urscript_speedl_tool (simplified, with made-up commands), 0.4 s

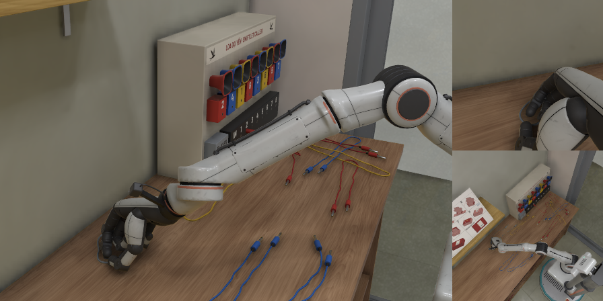R -217 686 1038, -41 88 -24, -50 0 87, 2, tips 25 50 154, 25 84 156, 9 62 106, -14 57 94, -31 55 85. Base. Camera 684, 2 37 93, 100 -4 0

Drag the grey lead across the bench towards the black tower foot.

speedl(in_tool([0.000, 0.000, 0.000, 0.00, 0.00, 0.00]), a=5)
rq_move(255)
set_thumb([0.002, 0.018, -0.002])
set_index([0.003, -0.017, 0.000])
set_middle([0.000, 0.000, 0.000])
set_ring([0.000, 0.000, 0.000])
set_little([0.000, 0.000, 0.000])
set_base([0.000, 0.000, 0.000])
